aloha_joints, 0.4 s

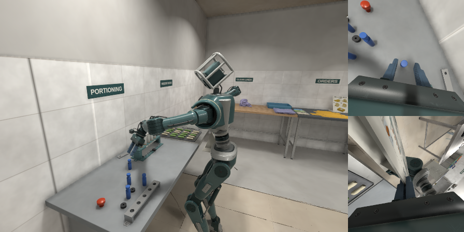R joints 58 121 -87 119 -51 92 -92, 108 -408 188, -40 61 -68, -87 -1 50, 2. L joints 83 54 -102 103 49 -88 -65, 507 361 121, 29 50 -82, 86 -51 -1, 42. Torso joints 427. Base. Camera -157 1169 638, 38 -89 -25, -92 -40 1
[1.454, 0.934, -1.774, 1.791, 0.863, -1.545, -1.136, 0.39, 1.010, 2.105, -1.524, 2.071, -0.888, 1.600, -1.602, 0.02, 0.427, 0.000, 0.000, 0.000]

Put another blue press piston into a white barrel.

[1.437, 0.930, -1.778, 1.771, 0.849, -1.529, -1.124, 0.39, 1.009, 2.104, -1.523, 2.070, -0.888, 1.602, -1.600, 0.00, 0.427, 0.000, 0.000, 0.000]
